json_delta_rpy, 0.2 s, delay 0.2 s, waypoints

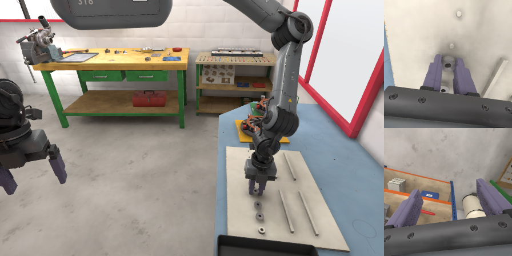R 307 -243 259, 0 0 -100, 0 100 0, 94. L 315 369 29, 0 0 -100, 43 90 0, 23. Base. Camera 753 -5 613, -82 25 -52, 30 95 -1

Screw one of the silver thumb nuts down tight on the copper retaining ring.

{"right": {"position": {"x": 0.0, "y": 0.1, "z": 0.0}}, "left": {"position": {"x": 0.0, "y": 0.0, "z": 3.0}, "grip": 0.00}, "base": {"forward": 0.3, "left": -0.4, "turn_left": 0.0}}
